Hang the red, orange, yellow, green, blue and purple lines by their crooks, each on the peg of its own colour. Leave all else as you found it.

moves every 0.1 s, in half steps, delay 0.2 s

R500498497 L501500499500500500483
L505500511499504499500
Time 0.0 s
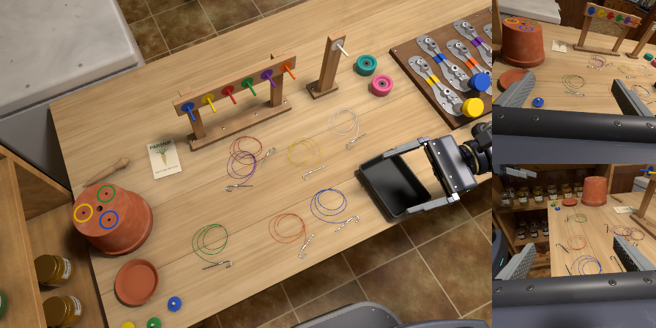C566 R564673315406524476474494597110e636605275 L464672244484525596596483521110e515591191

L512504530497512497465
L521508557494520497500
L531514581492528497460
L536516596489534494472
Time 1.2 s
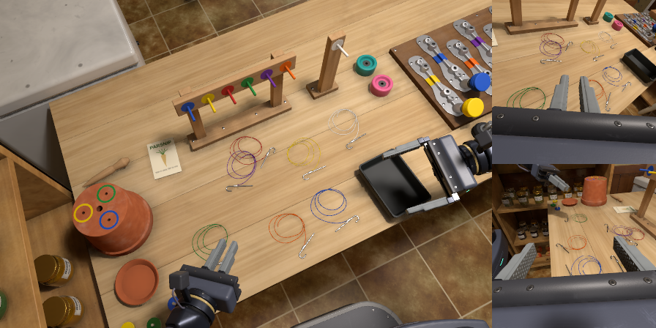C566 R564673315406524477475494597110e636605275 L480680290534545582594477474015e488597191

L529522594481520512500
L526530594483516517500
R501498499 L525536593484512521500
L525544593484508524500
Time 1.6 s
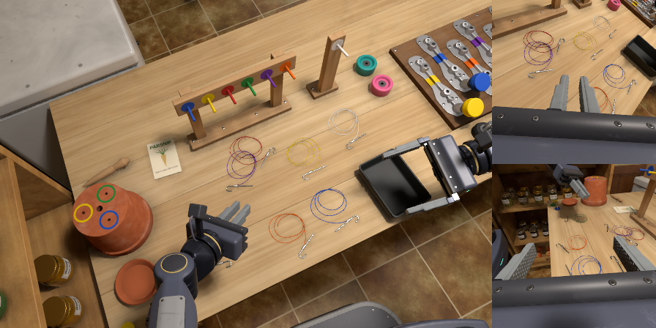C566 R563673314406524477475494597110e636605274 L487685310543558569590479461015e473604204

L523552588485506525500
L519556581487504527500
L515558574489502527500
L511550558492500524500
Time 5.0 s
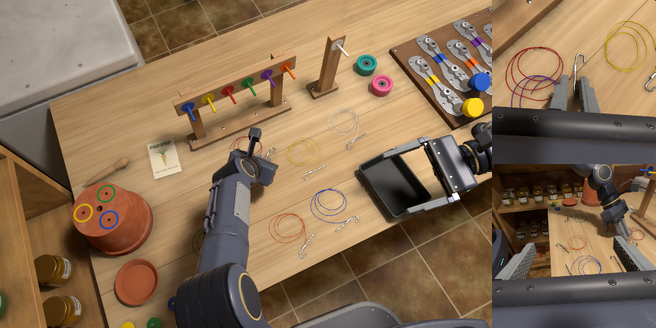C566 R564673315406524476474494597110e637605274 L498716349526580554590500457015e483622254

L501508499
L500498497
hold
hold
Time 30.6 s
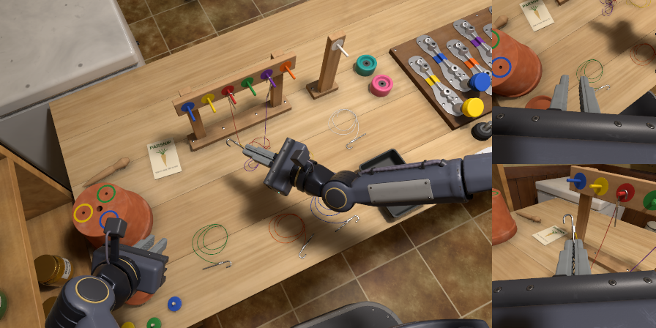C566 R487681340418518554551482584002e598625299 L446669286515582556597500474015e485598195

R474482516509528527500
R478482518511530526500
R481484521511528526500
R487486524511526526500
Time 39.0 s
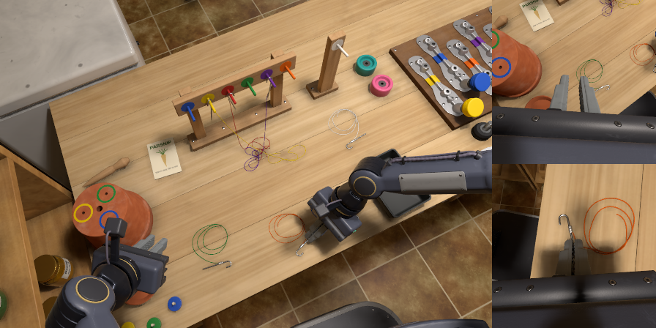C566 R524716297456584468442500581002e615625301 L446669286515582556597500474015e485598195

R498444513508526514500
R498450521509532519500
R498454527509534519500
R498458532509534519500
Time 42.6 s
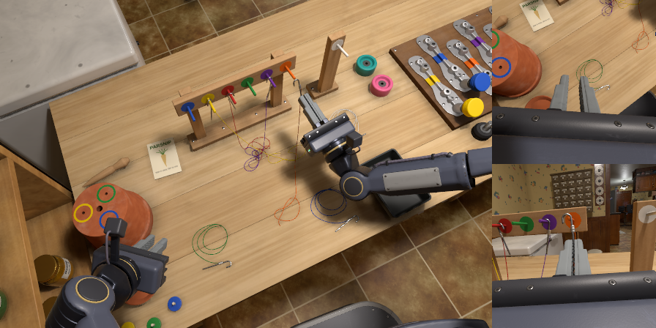C566 R521675370451479585587500550002e615645312 L446669286515582556597500474015e485598195

R503494503
R503492509
R500494511
R497498511
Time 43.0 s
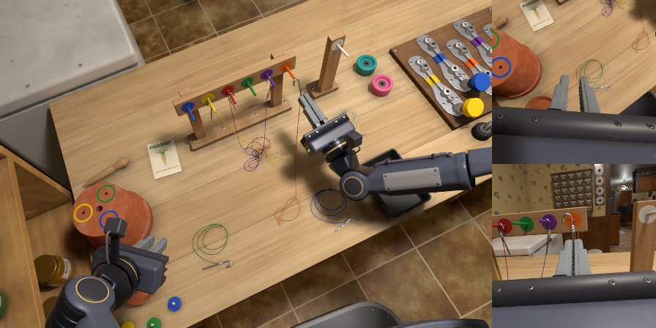C566 R521675371451479585587500550002e615645312 L446669286515582556597500474015e485598195

R494500517
R491502520
R491504522
R491504520
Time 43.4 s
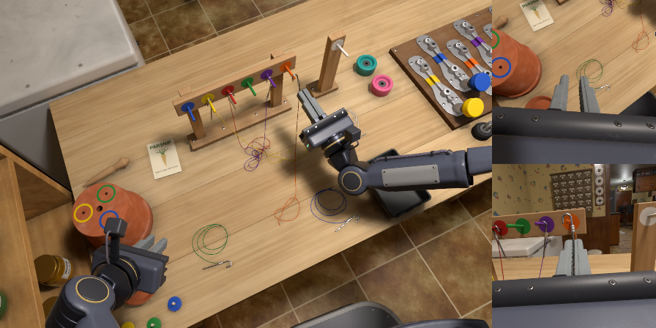C566 R520675374451479585587500550002e614646312 L446669286515582556597500474015e485598195

R494504514
R497504508500500500513
R500502503
hold
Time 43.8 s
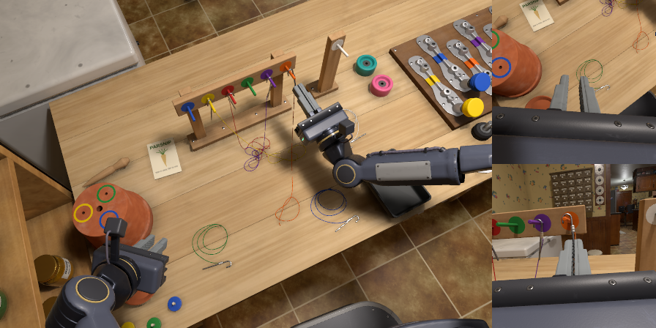C566 R518676378451479585587500550002e612648313 L446669286515582556597500474015e485598195

R501500499
hold
hold
hold
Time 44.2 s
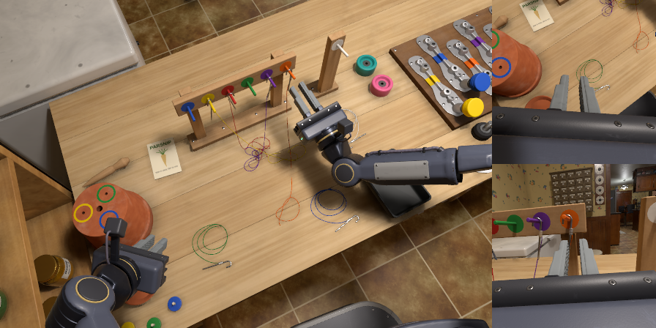C566 R518676379451479585587500550015e612649313 L446669286515582556597500474015e485598195

R512498478
R519498457497498500500
R516500444487492501500e527468488
R507506441473486501500
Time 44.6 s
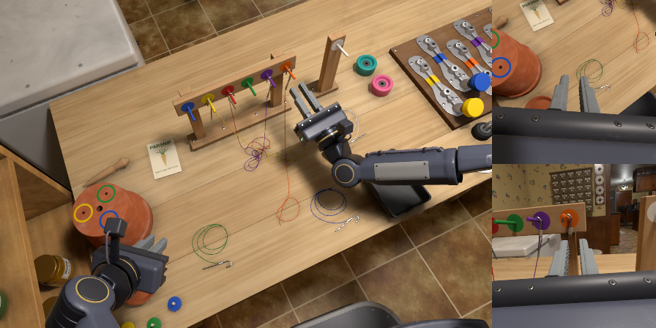C566 R518677377451479585587500550015e612648313 L446669286515582556597500474015e485598195

R499508443466482502500
R491508447465480503500
R486510450466480505500
R481510449466482505500
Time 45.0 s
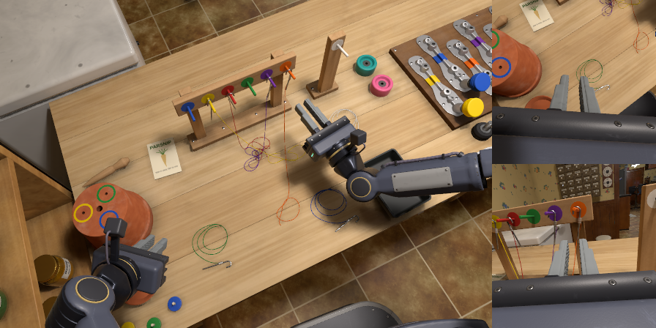C566 R520678367445490583583507555015e619641310 L446669286515582556597500474015e485598195

R477510447463482505500
R473510446462484506500
R470512446462488506500
R466512444462492503500
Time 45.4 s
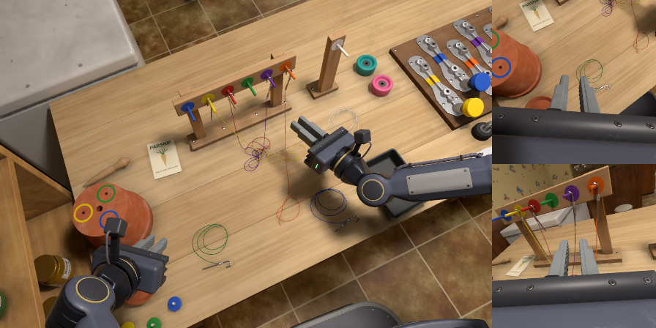C566 R516680355433510574573527563015e623636307 L446669286515582556597500474015e485598195

R465512445462496500500e468462481
R463512444460500496500
R466514447461504493500
R466514447462506492500
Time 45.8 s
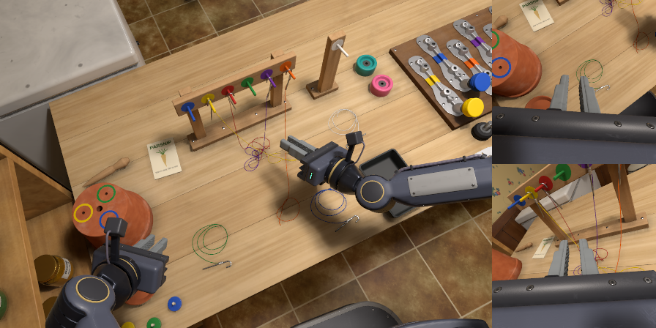C566 R509683344428528564569546557015e620631304 L446669286515582556597500474015e485598195

R467514448462508489500
R470514451464508485500
R474512453465508484500
R473512451464510485500
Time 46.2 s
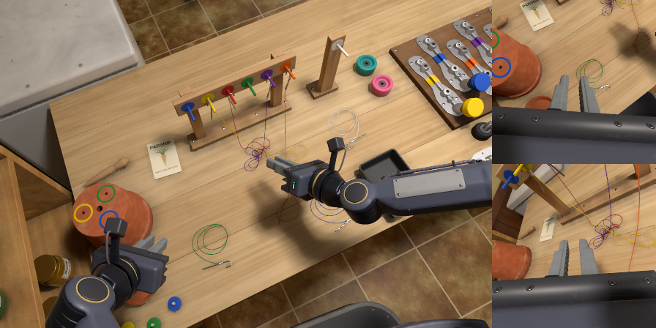C566 R501686333433549556573555540015e610621298 L446669286515582556597500474015e485598195

R474512450464510485500
R474514450461510485500
R476514451462510486500
R474512450461512488500
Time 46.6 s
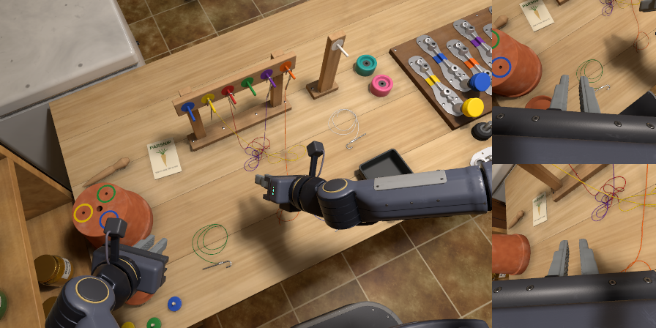C566 R495689324443568546581554521015e601617293 L446669286515582556597500474015e485598195

R474512450462512489500
R476512451462512492500
R476512454463514496500
R476512454463518499500
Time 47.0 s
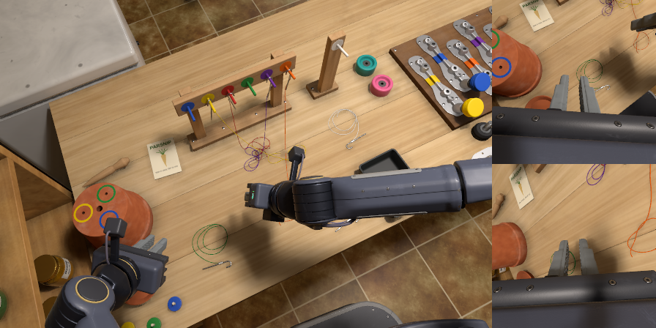C566 R490692314453583529587549500015e593622295 L446669286515582556597500474015e485598195

R476514457466520499500
R476514457466522502500
R477514461467522503500
R478512463469524505500
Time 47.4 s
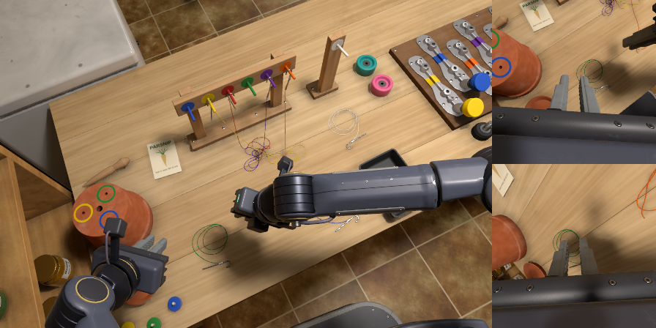C566 R484695304457590511587544477015e586628297 L446669286515582556597500474015e485598195

R478512466472526505500
R480514467470528506500
R480514470473528506500
R481514471473528506500
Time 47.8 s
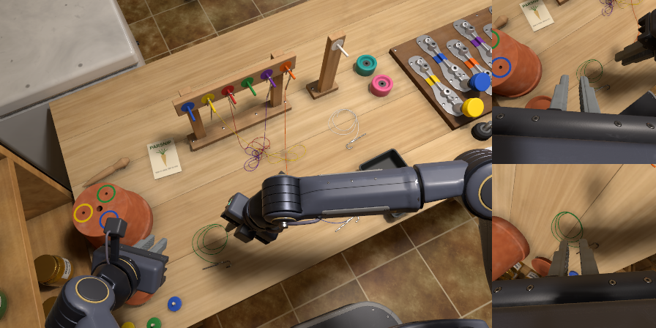C566 R479698297456590498579538453015e582632298 L446669286515582556597500474015e485598195

R482514470474528505500
R484514474474530505500
R484514474476530504500
R485514476474530502500
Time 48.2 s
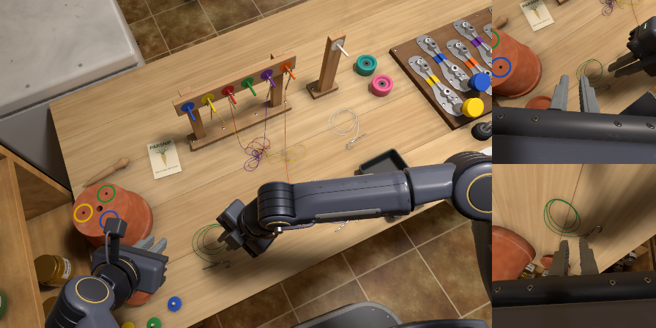C566 R474701291451587491566530431015e580634298 L446669286515582556597500474015e485598195

R486516477474530502500
R486516480476532501500
R486514480477530499500
R488514478479526501500
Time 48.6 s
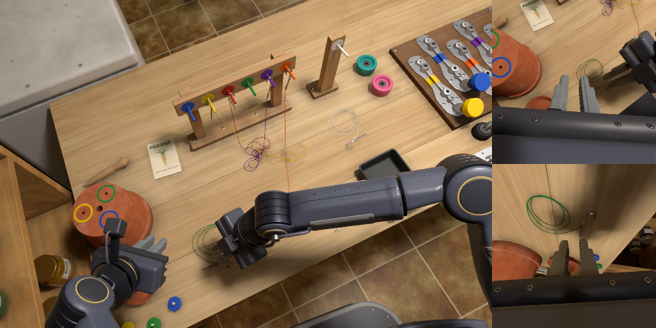C566 R471705286447584486548516414015e577635298 L446669286515582556597500474015e485598195

R492510486484520501500
R496506490489512500500
R499502496494506500500
R501500499
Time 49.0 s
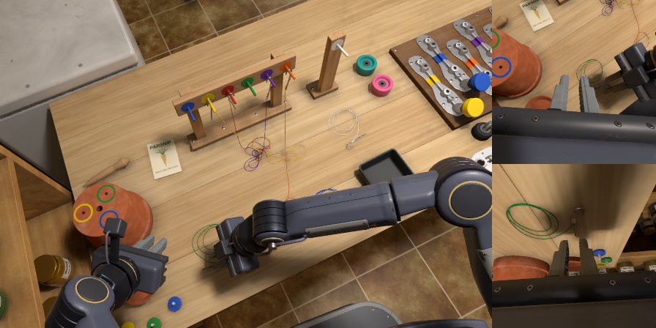C566 R468708282444582484531503405015e575636297 L446669286515582556597500474015e485598195

hold
hold
R496504496
R486510494
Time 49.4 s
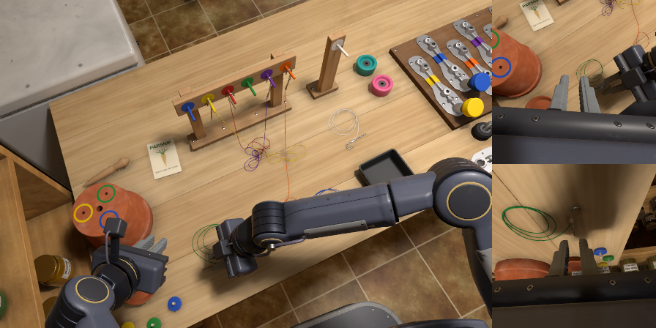C566 R467708282444581484528500404015e574636296 L446669286515582556597500474015e485598195

R478516491500498500500
R475520491
R479524492
R485524493
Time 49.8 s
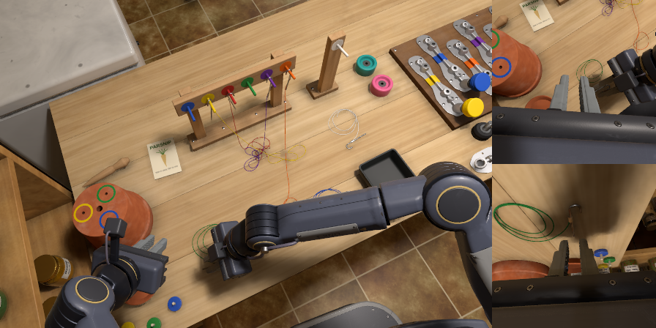C566 R464711280444581483529500404015e571638296 L446669286515582556597500474015e485598195

R493518496
R497514497
hold
hold
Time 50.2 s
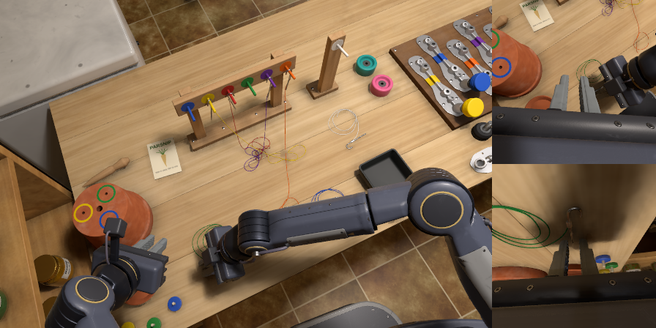C566 R461715279444581483529500404015e567642295 L446669286515582556597500474015e485598195

hold
R503502500500498500485
hold
hold
hold
